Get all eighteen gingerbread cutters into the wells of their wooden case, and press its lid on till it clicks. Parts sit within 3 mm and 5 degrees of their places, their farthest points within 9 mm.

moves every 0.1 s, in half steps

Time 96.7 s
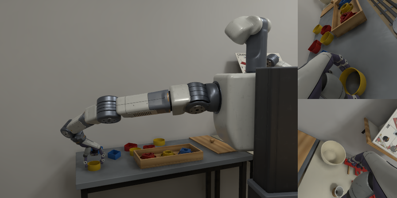C506 R668536590500600500493500600096t515488623i521606624m504606625r487607622l472604602e724534523 L431614528500600500416500445064t515494625i523415625m506415625r490460566l478461560e465535469

L500504500t500496500i500505500m500505500
Lt499500500i501500500m500501500
Lt500495500i500501500m500501500l501500499
Lt500490500i500503500m500503499r500500497l501500497
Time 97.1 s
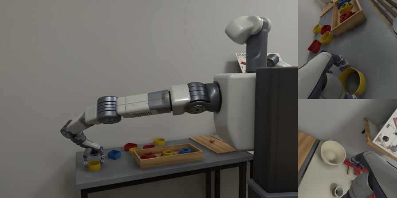C506 R668536590500600500493500600096t515488623i521606624m504606625r487607622l472604602e724534523 L431614528500600500416500445062t515493624i524417625m506417625r490460566l478461559e465536470

hold
L500498500i499505500m500505500r500500497l501500497
L500486500t501491500m500505500r500500497l501499497
L500470500r500500497
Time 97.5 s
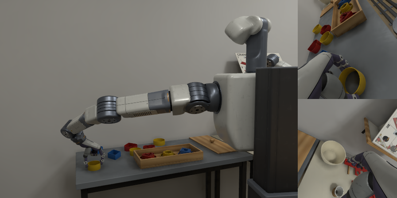C506 R668536590500600500493500600096t515488623i521606624m504606625r487607622l472604602e724534523 L431613528500600500416500445060t515492625i523417625m506417626r490460562l479461556e464535469

L502448501m500505499r500500497l500500498
L509432501r500500497l500500498
L533428508
L560436515
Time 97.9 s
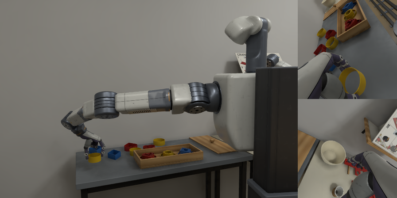C506 R668536590500600500493500600096t515488623i521606624m504606625r487607622l472604602e724534523 L433602529500600500416500445060t516492625i523417625m506417625r491460558l479460553e463529463

L592458525r500499499l500499499
L615478531
L627494534
L631500535r499499499l500499499
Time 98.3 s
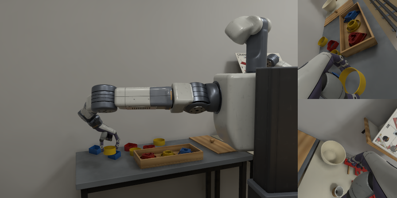C506 R668536590500600500493500600096t515488623i521606624m504606625r487607622l472604602e724534523 L454596534499600500416499445060t516492625i523417625m506417625r491460558l479459552e464522454

L631500535
L627500534
L630500537r500499499
L629500535
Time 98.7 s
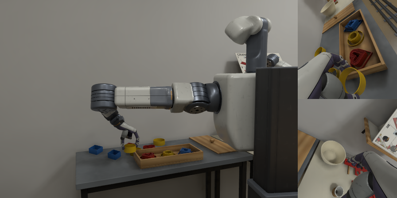C506 R668536590500600500493500600096t515488623i521606624m504606625r487607622l472604602e724534523 L480596541499600500416499445060t516492625i523417625m506417625r490459557l478459551e464522454

L631502535
L628504533
L629508535
L627510534
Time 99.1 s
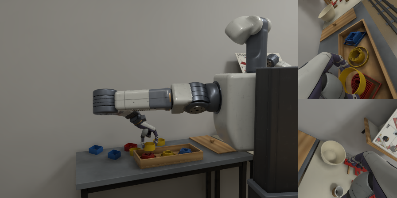C506 R668536590500600500493500600096t515488623i521606624m504606625r487607622l472604602e724534523 L506597548499600500416499445060t516492625i523417625m506417625r490458556l478459551e463528462

L621512533e506538565
L606510530e509530565
L576508521
L542506510
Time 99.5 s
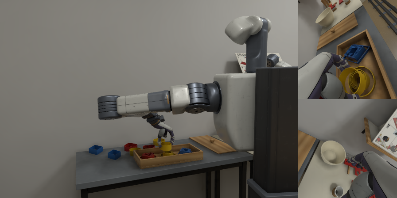C506 R668536590500600500493500600096t515488623i521606624m504606625r487607622l472604602e724534523 L527599554499600500416499445060t516492625i523417625m506417625r490458556l478459551e465534474

L515504503
hold
L500500500
hold
hold
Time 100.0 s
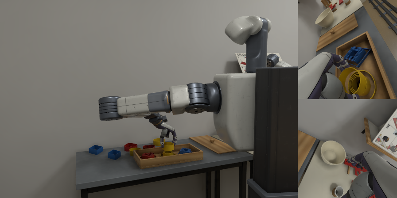C506 R668536590500600500493500600096t515488623i521606624m504606625r487607622l472604602e724534523 L529599554499600500416500445060t516492625i523417625m506417625r490458556l478459551e465535475

L500510500
L499520502
L499530502
L499536502
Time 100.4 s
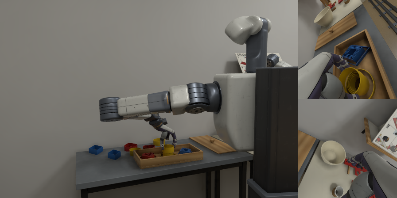C506 R668536590500600500493500600096t515488623i521606624m504606625r487607622l472604602e724534523 L529603555500600500416500445060t516492625i523417625m506417625r490458556l478459551e466536476

L500536500
L501534498
L500528500
L500522500
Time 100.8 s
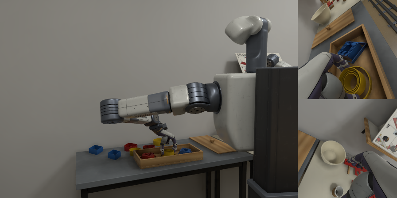C506 R668536590500600500493500600096t515488623i521606624m504606625r487607622l472604602e724534523 L529610554499600500416500445060t516492625i523417625m506417625r490458556l478459551e466538477

L500514500
L500506500
L500502500
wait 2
L500502500t500495500i500502500m500502500r500499500
Lt499500500i500501500m500501500r500500499
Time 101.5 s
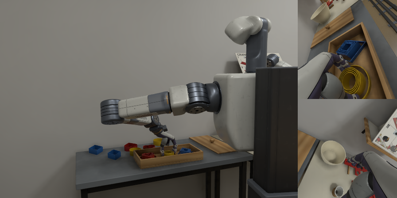C506 R668536590500600500493500600096t515488623i521606624m504606625r487607622l472604602e724534523 L529611555500600500416500445061t515493625i524417625m506417625r490458556l478459551e466539477

Lt500502500i500498500m500498500r500501500
L500500500t500504500i500495500m500496500r500501500
L500498500t500510500i500487500m500487500r500501502l500501501
L500496500t500513500i500485500m500484500r500501504l501503503
L500486500t500509500m500488500r500501507l500502505
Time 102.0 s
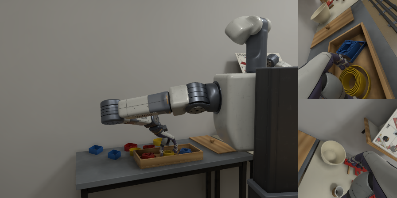C506 R668536590500600500493500600096t515488623i521606624m504606625r487607622l472604602e724534523 L529611555499600500416500445083t515503625i524405626m506405626r490460558l478460552e466539477

L500474500m500495500l500501503
L499456502l500500502
L495448507498498499500r500500502l501500502
L483452525498490499500r500500502
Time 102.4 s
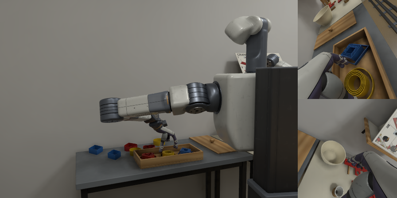C506 R668536590500600500493500600096t515488623i521606624m504606625r487607622l472604602e724534523 L529604555500600500417500445091t515507625i524400625m506400626r490460564l479461556e466537476

L467464548500482500500l500500502
L450486572500474500500r500500502l500500502
L437502590500468500500
L431514600500466500500
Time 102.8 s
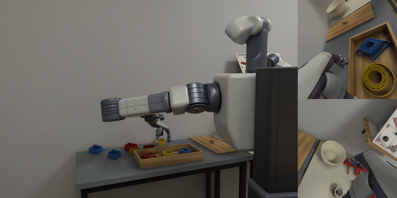C506 R668536590500600500493500600096t515488623i521606624m504606625r487607622l472604602e724534523 L520599568500600500427500432091t515506625i524400625m506400626r490460566l479461559e467538481

L431520600500464500500l500500501
L435522594502466501500e519516550
L443522582502470501500e520514548
L460516558502480501500e515508535
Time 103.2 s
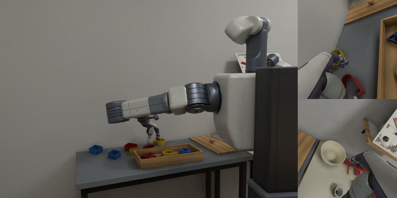C506 R668536590500600500493500600096t515488623i521606624m504606625r487607622l472604602e724534523 L507603587500600500444500417091t515506625i524400625m506400626r490460566l478461560e471541490

L476514532502488501500
L489506512
hold
hold
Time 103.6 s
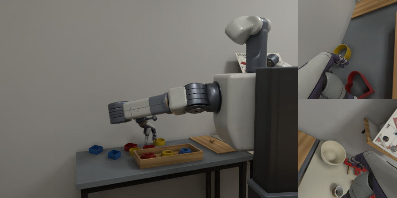C506 R668536590500600500493500600096t515488623i521606624m504606625r487607622l472604602e724534523 L504605591500600500449500414091t515506625i524400625m506400626r490460566l478461560e472542493

hold
hold
L502514501t500497500i500505500m500504500
L502526501
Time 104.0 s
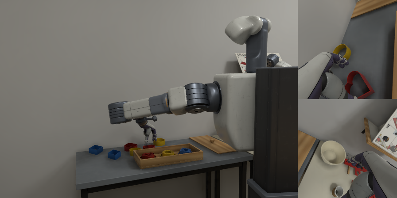C506 R668536590500600500493500600096t515488623i521606624m504606625r487607622l472604602e724534523 L504607591500600500449500414087t515505625i523403626m506402626r490460566l478461560e472543493

L500538500t500497500i500504500m500504500
L500538500t500497500i500504500m500504500
L500532500t500497500i500504500m500504500
L500520500i500504500m500504500
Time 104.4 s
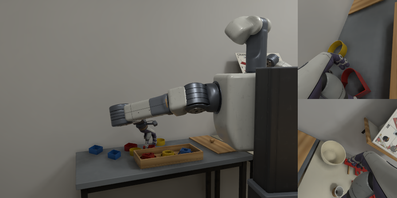C506 R668536590500600500493500600096t515488623i521606624m504606625r487607622l472604602e724534523 L504613591500600500449500414078t515501625i523409625m506407626r490460566l479461560e473545494

L500512500t500498500i500504500m500505500
Lt500498500i500504500m500505500
Lt500498500i500504500m500505500
Lt500498500i500504500m500505500
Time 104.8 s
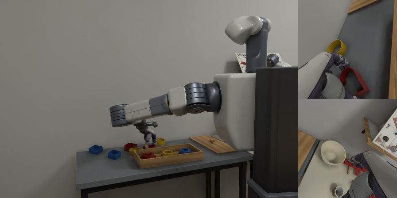C506 R668536590500600500493500600096t515488623i521606624m504606625r487607622l472604602e724534523 L504614591500600500449500414070t515498625i523413625m506413626r490460566l479461560e473546494

Lt500498500i500505500m500505500
Li500505500m500505500
Lt499502500i501500500m500501500
L500492500t500497500i500501500m500501499r500500499l500500499
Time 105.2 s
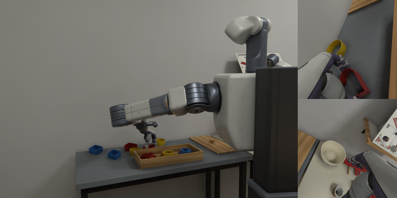C506 R668536590500600500493500600096t515488623i521606624m504606625r487607622l472604602e724534523 L504614591500600500449500414068t515500625i524416626m506416626r490460566l478461560e473546494

L500480500t500491500i500502500m500502499r500500497l501500498
L498460499i499503500m500503499l501499497
L499440497i500505500m500505500r500500497
L501428481t500492500r500500497l501500497
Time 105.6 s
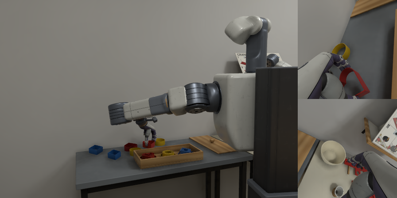C506 R668536590500600500493500600096t515488623i521606624m504606625r487607622l472604602e724534523 L504605591500600501449500414066t515497625i524417626m506416625r490460563l479460557e472544493

L501430457m500506499r500500497l500500498
L498448426m500505499r500500497l500500498
L498470401r500500497l500500498
L496494386498500499500
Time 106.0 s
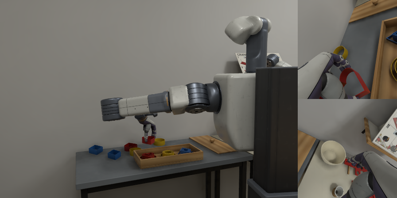C506 R668536590500600500493500600096t515488623i521606624m504606625r487607622l472604602e724534523 L504596575499600501449500414065t515498624i524417626m506417625r491460559l479460554e467537480

L498506380r500499497l500499498
L498512384
L499512392
L499512414r499499499l500499499
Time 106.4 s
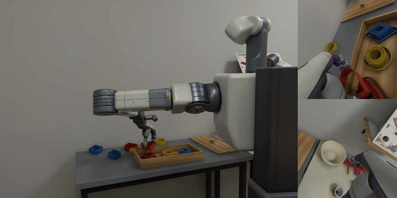C506 R668536590500600500493500600096t515488623i521606624m504606625r487607622l472604602e724534523 L503598552500600501449500414065t515498624i524417626m506417625r491459557l479459552e463527461

L499508446
L498506474
Lt501491501r500498499
hold
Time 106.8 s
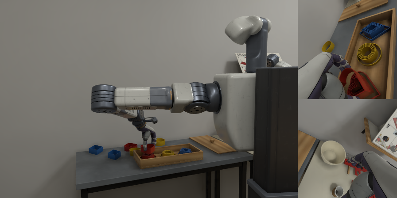C506 R668536590500600500493500600096t515488623i521606624m504606625r487607622l472604602e724534523 L503599547500600500449500414065t516498625i524417626m506417625r490458556l478459551e464523455

hold
hold
L502508501
L502520501
L502532501
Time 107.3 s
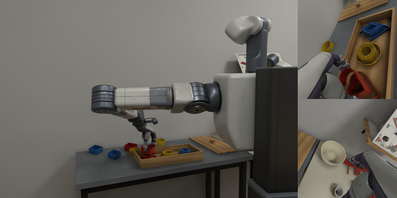C506 R668536590500600500493500600096t515488623i521606624m504606625r487607622l472604602e724534523 L503601547500600500449500414065t516498625i524417626m506417625r490457556l478459551e463524456

L500536500
L500536500
L500532500
L500526500
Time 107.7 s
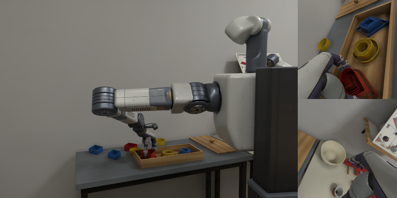C506 R668536590500600500493500600096t515488623i521606624m504606625r487607622l472604602e724534523 L504608548500600500449500414065t516498625i524417626m506417625r490457556l478459551e463526458

L500522500
L500514500
L500508500
hold
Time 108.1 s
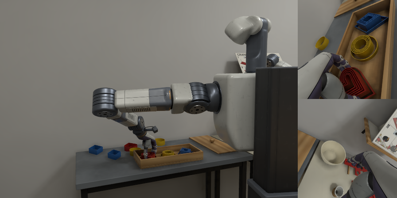C506 R668536590500600500493500600096t515488623i521606624m504606625r487607622l472604602e724534523 L503611548500600500449500414065t516498625i524417626m506417625r490457556l478459551e463527459

hold
hold
L500500500t500495500i500502500m500502500
Lt500499500i500501500m500501500
Lt500502500i500498500m500498500
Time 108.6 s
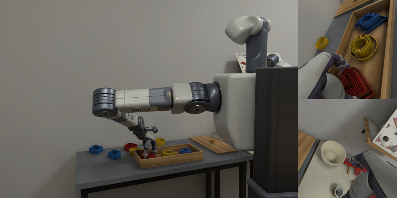C506 R668536590500600500493500600096t515488623i521606624m504606625r487607622l472604602e724534523 L503611547500600500449500414066t516498625i524417626m506417625r490457556l478459551e463527459

Lt500504500i500495500m500496500
L500498500t500510500i500484500m500484500r500501502l500501502
L500496500t500510499i500484500m500484500r500503503l500501504
L500486500t499504500r500502506l500501503
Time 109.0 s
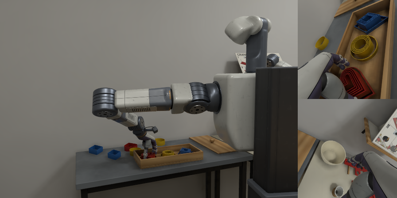C506 R668536590500600500493500600096t515488623i521606624m504606625r487607622l472604602e724534523 L503611547500600500449500414090t516508624i524402626m506403626r490459558l478460553e463527459

L500474500t499499500r500501504l501501505
L499458502
L494448508r500500502l501501504
L480454530500498500500r500500502l500500502
